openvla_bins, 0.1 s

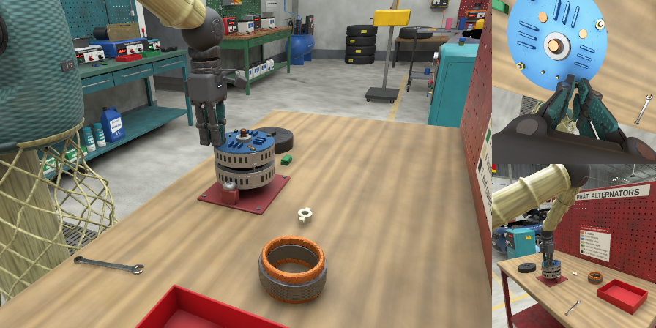R -77 -62 788, 5 91 41, -39 40 -83, 9. Camera 424, -4 -90 -42

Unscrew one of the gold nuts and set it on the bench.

128 129 126 126 92 112 14
